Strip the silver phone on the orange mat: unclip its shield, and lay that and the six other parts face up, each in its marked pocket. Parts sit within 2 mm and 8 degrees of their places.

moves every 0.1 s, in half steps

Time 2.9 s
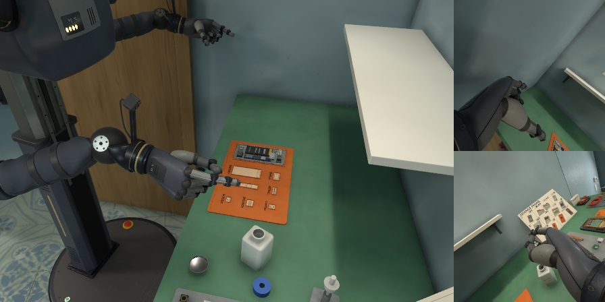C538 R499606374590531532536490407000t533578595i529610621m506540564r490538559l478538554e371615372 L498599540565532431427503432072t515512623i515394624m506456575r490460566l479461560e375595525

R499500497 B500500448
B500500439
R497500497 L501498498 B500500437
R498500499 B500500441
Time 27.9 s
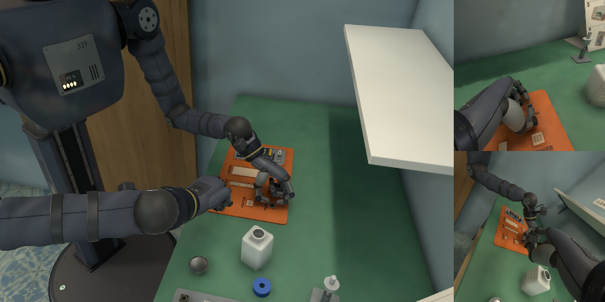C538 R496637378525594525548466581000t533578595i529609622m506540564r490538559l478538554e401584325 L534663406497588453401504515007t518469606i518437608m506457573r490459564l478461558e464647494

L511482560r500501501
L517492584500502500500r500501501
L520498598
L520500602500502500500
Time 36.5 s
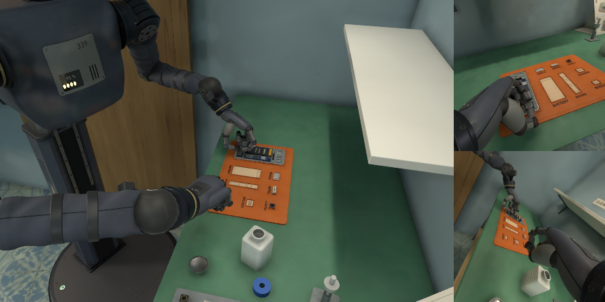C538 R496637379525594525548466581000t533578595i529609622m506540564r490538559l478538554e401584325 L513662462495588453402505519010t518471606i518435608m507457574r490460566l478461560e433629544

L507510498502502501500
L513518499
L510518497
L503512499
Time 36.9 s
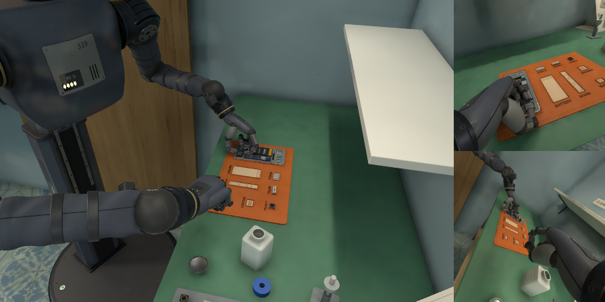C538 R496637379525594525548466581000t533578595i529609622m506540564r490538559l478538554e401584325 L515665462495588453402505520010t518471606i518436607m507457574r490460566l478461560e435629544

hold
hold
Lt499496501i500504501
hold
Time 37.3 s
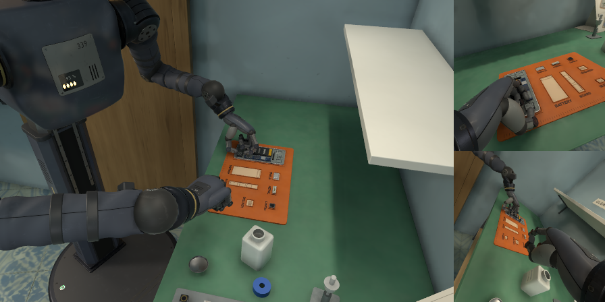C538 R496637378525594525548466581000t533578595i529609622m506540564r490538559l478538554e401584325 L515665462495588453402505520007t518470606i518438608m507457574r490460566l478461560e435629544

Lt499496500i500504500
Lt500502500i501505500
L500506500i501505500
Li501505500
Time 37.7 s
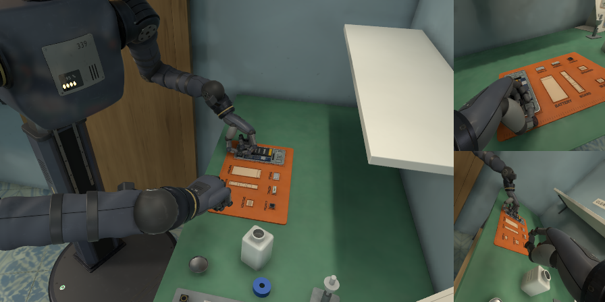C538 R496637379525594525548466581000t533578595i529609622m506540564r490538559l478538554e401584325 L515665462495588453402505520006t518470606i519443608m507457574r490460566l478461560e435629544

Lt500499500i499500500
Lt500497499i500500499m500500498r500500498l501499498
Lt499496500i500501499m500500497r500500497
Lm500500497r500500497l501500497
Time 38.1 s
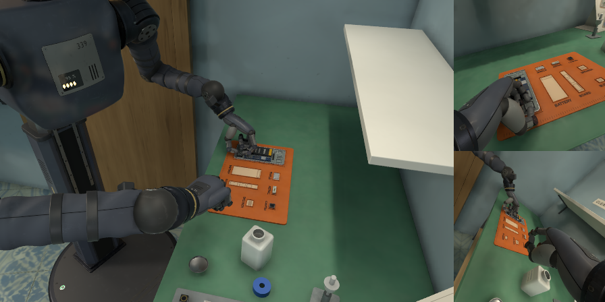C538 R496637379525594525548466581000t533578595i529609622m506540564r490538559l478538554e401584325 L515665462495588453402505520004t518468606i518441608m507457572r490460564l479460558e435629544

Li500503499m500500497r500500497l500500498
hold
hold
L502496501t499499499m500500499r500499499l500499499
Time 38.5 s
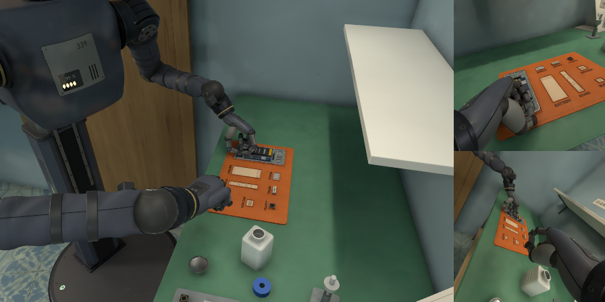C538 R496637379525594525548466581000t533578595i529609622m506540564r490538559l478538554e401584325 L515665462495588454402504520004t518468607i518441608m507457569r490460562l479460556e435629544

L501488498
L502480484
L503478465
L506486442e532532461
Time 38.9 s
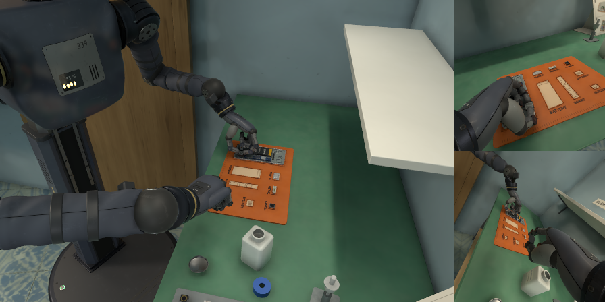C538 R496637379525594525548466581000t533578595i529609622m506540564r490538559l478538554e401584325 L515661456495588453402504520004t518468607i518441608m507457569r490459561l478460555e437632542

L507494423
L507500410
L508500404
L509500400
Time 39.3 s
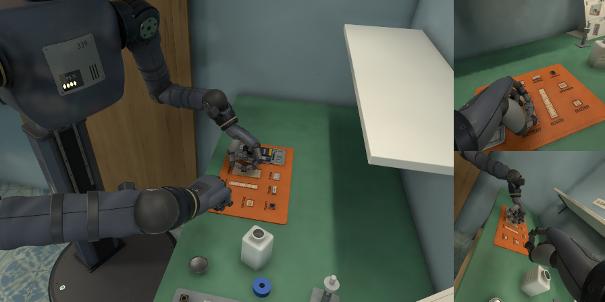C538 R496637379525594524548466581000t533578595i529609622m506540564r490538559l478538554e401584325 L517661436495588454402504520004t518468607i518441608m507457569r490459561l478460555e445642526

L508500402
L508504409
L507508417
L506508431
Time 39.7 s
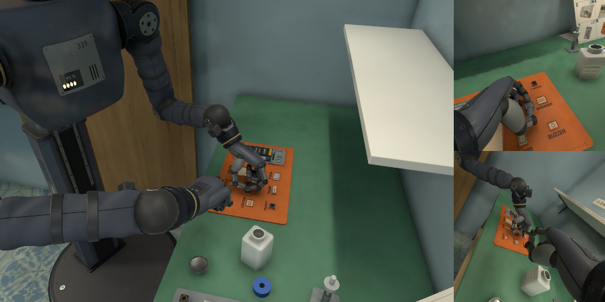C538 R496637378525594524548466581000t533578595i529609622m506540564r490538559l478538554e401584325 L519662418494589454402504520004t518468607i518441608m507457569r490459561l478460555e451648507

L504506446
L502504462e514502475
L501504477e517498494
hold
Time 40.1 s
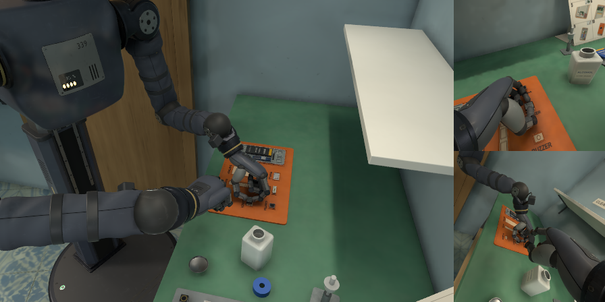C538 R496637378525594525548466581000t533578595i529609622m506540564r490538559l478538554e401584325 L519663409495589454402504520004t518468607i518441608m507457569r490459561l478460555e454648500

hold
hold
hold
hold
L502504501
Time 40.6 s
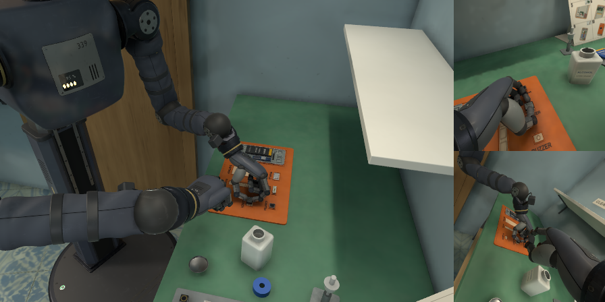C538 R496637378525594525548466581000t533578595i529609622m506540564r490538559l478538554e401584325 L519663409495588454402504520004t518468607i518441608m507457569r490459561l478460555e455648500

L502508501498500499500
L502510501
L500508500
L500504500t500499500i500501500
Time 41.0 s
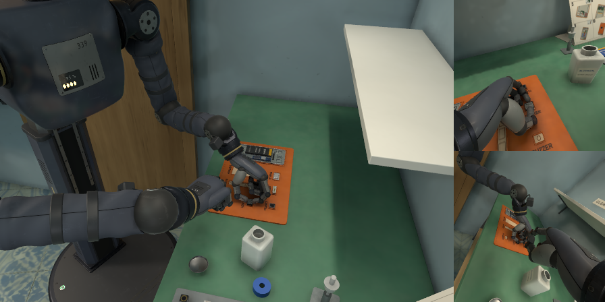C538 R496637379525594525548466581000t533578595i529609622m506540564r490538559l478538554e401584325 L520665409495588453402505520004t518468607i518441608m507457569r490459561l478460555e454648501

L500502500t500501500i500499500
L500502500t500503500i500498500
Lt500504500i500496500
Lt500502500i499495500m500500502r500500502l500500501
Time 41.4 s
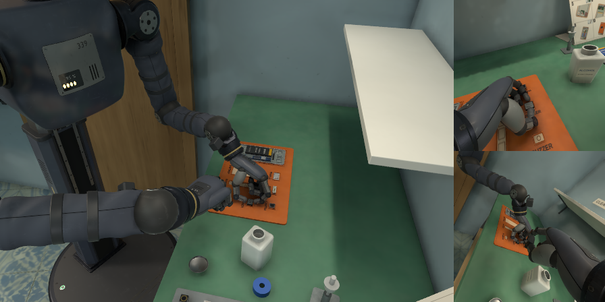C538 R496637379525594525548466581000t533578595i529609622m506540564r490538559l478538554e401584325 L520666409495588453402505520009t518471607i518438608m507457569r490459561l478460555e454648501

Lm500500503l500500502
L500498500t500498499i500501499m499500505r500501504l501501504
L500490500t500497499i501504498m500500502r500500502l501501502
L499480504m500500499r500500499l501501499
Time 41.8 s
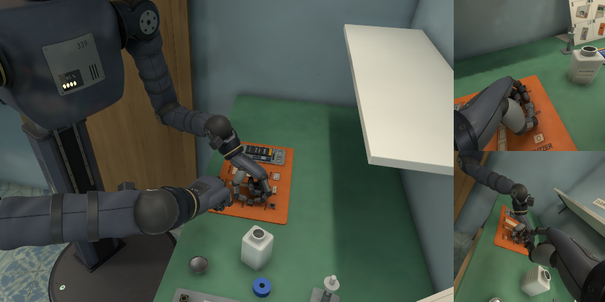C538 R496637378525594525548466581000t533578595i529609622m506540564r490538559l478538554e401584325 L520664409495588453402505520007t518469606i518439607m506457573r490460565l479461559e454648500

L498476521t500499500i500501500m500500501r500500501l500500501
L496476543t500498500i500501500m500499500r500500499l500500499
L494486571t500500501i500498501m500500502r500500502l500500502
L494496592
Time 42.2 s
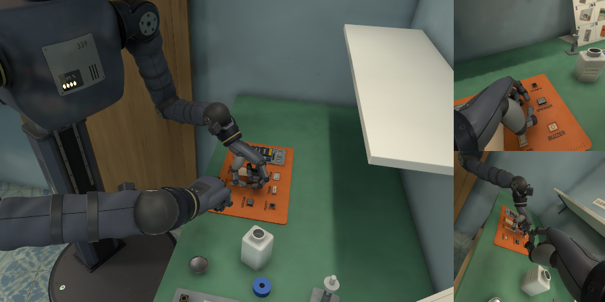C538 R496637378525594525548466581000t533578595i529609622m506540564r490538559l478538554e401584325 L519660418495588453402505520005t518468606i518439607m506456573r490460564l479461558e453647508

L491500604
L490500608
L492500609
L492500609
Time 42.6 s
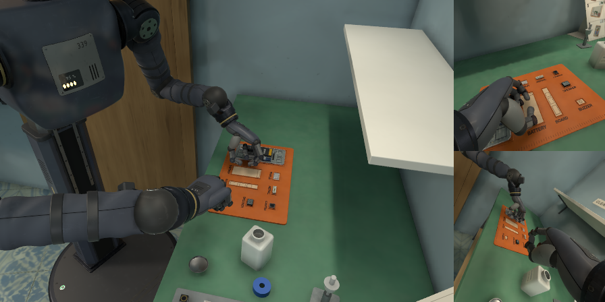C538 R496637379525594525548466581000t533578595i529609622m506540564r490538559l478538554e401584325 L517660445495588453402505520006t518468607i518438608m506457574r490460566l479461560e446639531

L491504604
L492508598
L493508583
L495508567
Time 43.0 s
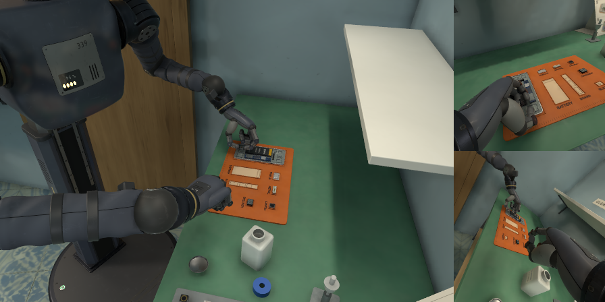C538 R496637379525594525548466581000t533578595i529609622m506540564r490538559l478538554e401584325 L515662465495588453402505520006t518468607i518438608m506457574r490460566l479461560e437625548

L497506546
L498504527
L499502513
hold
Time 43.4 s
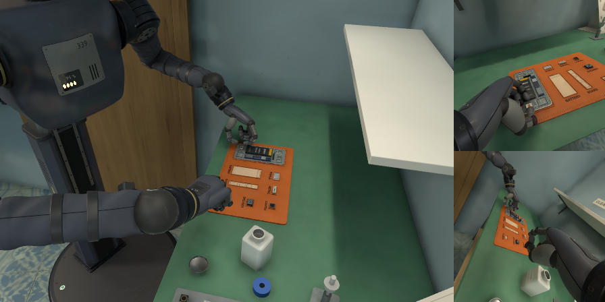C538 R496637379525594525548466581000t533578595i529609622m506540564r490538559l478538554e401584325 L515662470495588453402505520006t518468607i518438608m506457574r490460566l479461560e434620553

hold
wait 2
L505508498
L510516497502500501500
L507516498
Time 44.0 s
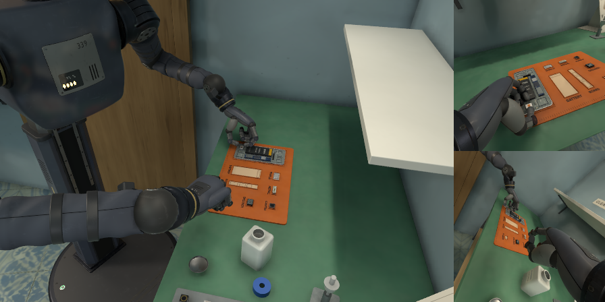C538 R496637379525594525548466581000t533578595i529609622m506540564r490538559l478538554e401584325 L516664470495588453402505520006t518468607i518438608m506457574r490460566l479461560e435621552

L504512500
L500506500
Li499500500
Lt499496500i500504500
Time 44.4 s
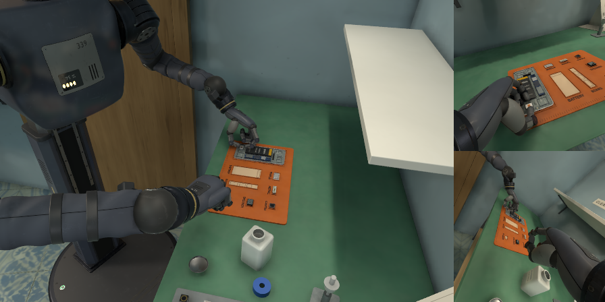C538 R496637379525594525548466581000t533578595i529609622m506540564r490538559l478538554e401584325 L517665470495588453402505520006t518468606i518438607m506457574r490460566l479461560e436621552

Lt499495500
Li500504501
Lt500502500i500504501
Li500504501
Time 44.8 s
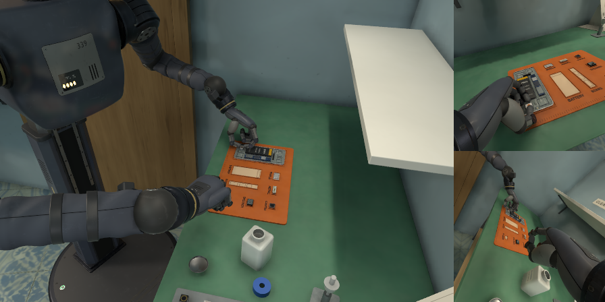C538 R496637379525594525548466581000t533578595i529609622m506540564r490538559l478538554e401584325 L517665470495588453402505520001t517465607i518442607m506457574r490460566l479461560e436621552

L500504500499500502500i500505500
Li501505500
Lt500498499i500501499
Li500501499m500500498r500500498l500500498
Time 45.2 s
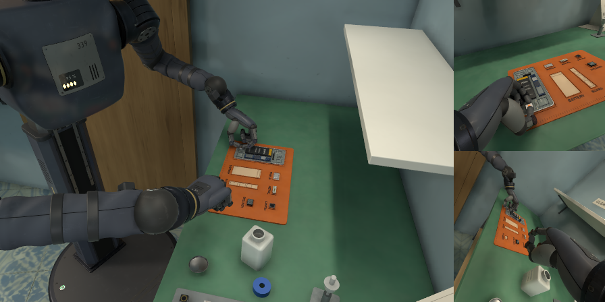C538 R496637379525594525548466581000t533578595i529609622m506540564r490538559l478538554e401584325 L517665470495588453402505520001t517467606i519446608m507457574r490460566l479461560e436621552

Lt500497499m500500497r500500497
Lm500500497r500500497l501500497
Lm500500497r500500497
Lt500499499r500499498l500499498
L500500500
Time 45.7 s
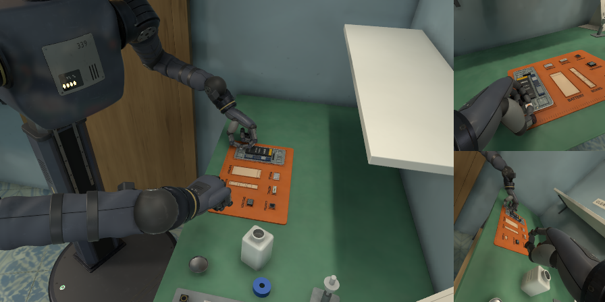C538 R496637379525594525548466581000t533578595i529609622m506540564r490538559l478538554e401584325 L517665470495588453402504520000t517466606i519445608m507457570r490460562l479460556e436621552

L500492500
L499484497
L495480479
L491480458
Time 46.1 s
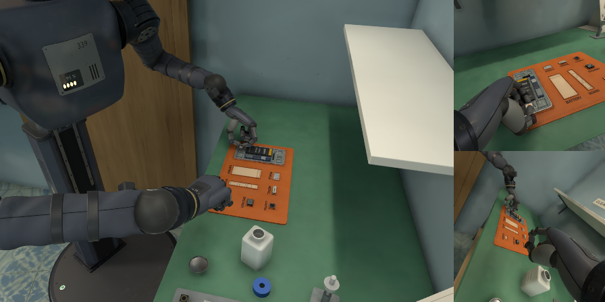C538 R496637379525594525548466581000t533578595i529609622m506540564r490538559l478538554e401584325 L516663468494588453402504520000t517466606i519445608m507457569r490459561l478460555e436622551

L486488432
L484496414
L482498403
L480498398
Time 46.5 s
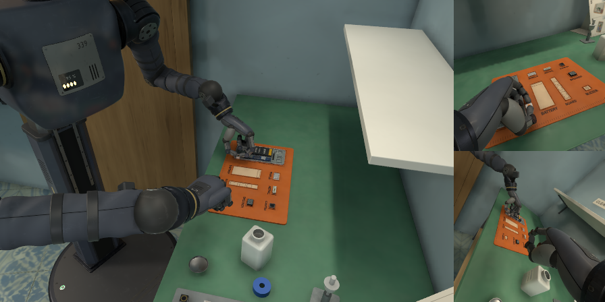C538 R496637379525594524548466581000t533578595i529609622m506540564r490538559l478538554e401584325 L513661451494588453402504520000t517466606i519445608m507457569r490459561l478460555e439634538

L479500395
L480502398
L480504402
L482506409
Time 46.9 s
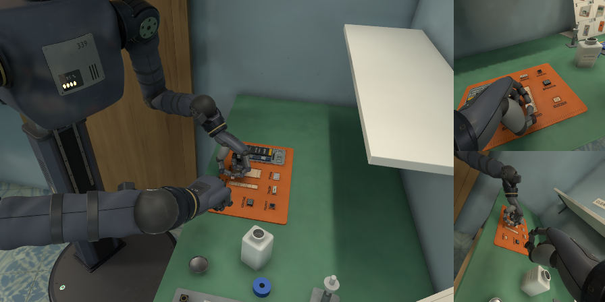C538 R496637378525594524548466581000t533578595i529609622m506540564r490538559l478538554e401584325 L508662428494588453402504520000t517466606i519445608m507457569r490459561l478460555e441645517

L483508422e511520438
L487508439e527508465
L493506458e523504481
L495502474e508504484
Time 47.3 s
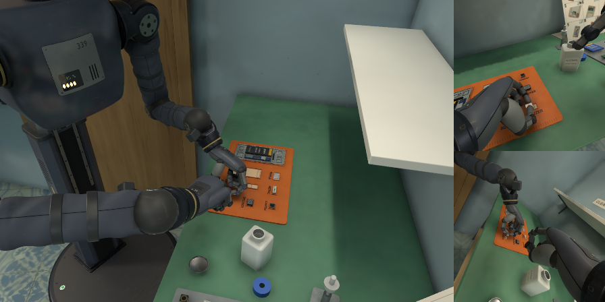C538 R496637378525594525548466581000t533578595i529609622m506540564r490538559l478538554e401584325 L505663414494588454402504520000t517466606i519445608m507457569r490459561l478460555e445648508

L496502488e500502489
Le499500497
hold
hold
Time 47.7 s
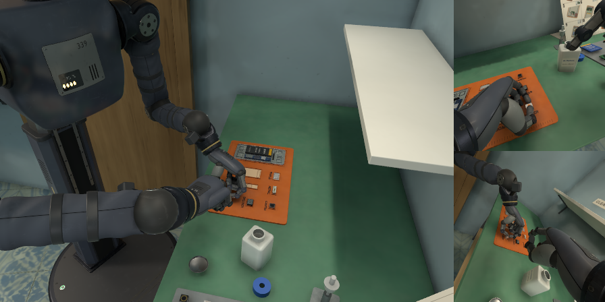C538 R496637378525594525548466581000t533578595i529609622m506540564r490538559l478538554e401584325 L505663412494588453402504520000t517466606i519445608m507457569r490459561l478460555e445648506

hold
L500498500500498500500
hold
L500500500
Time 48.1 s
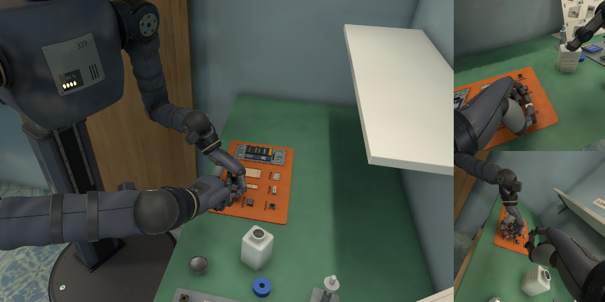C538 R496637378525594525548466581000t533578595i529609622m506540564r490538559l478538554e401584325 L505663412495588453402504519000t517466606i519445608m507457569r490459561l478460555e444649506

hold
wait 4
L499506502500502500500
L501510503498502499500
L501510503
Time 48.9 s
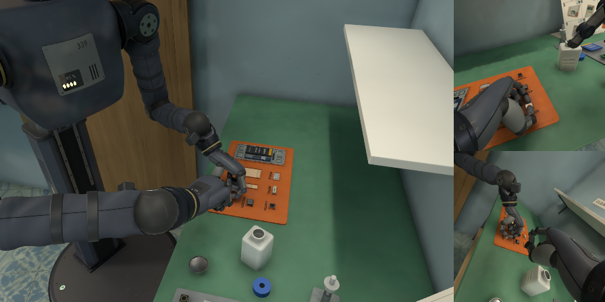C538 R496637378525594525548466581000t533578595i529609622m506540564r490538559l478538554e401584325 L505665412494588453402504520000t517466606i519445608m507457569r490459561l478460555e444648507

L500508500m500500499r500500499
Lt500499500i500501500r500500499
L500502500t500501500i500499500m500500501r500500501
L500502500t500503500i500498500m500500501r500500501
